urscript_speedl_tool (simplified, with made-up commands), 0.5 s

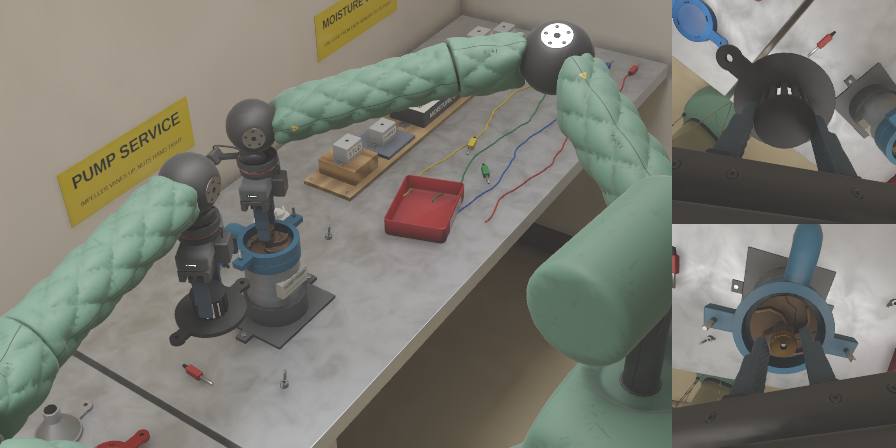R -187 1004 1329, 0 100 0, 16 0 99, 33. L -252 943 1082, 0 100 0, 11 0 99, 55. Camera 1199, -4 60 80, 100 6 0

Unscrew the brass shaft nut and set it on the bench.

right: speedl(in_tool([0.036, -0.029, 0.002, 0.00, 0.00, 0.00]), a=5)
right: rq_move(178)
left: speedl(in_tool([0.000, 0.001, 0.000, 0.00, 0.00, 0.00]), a=5)
left: rq_move(150)
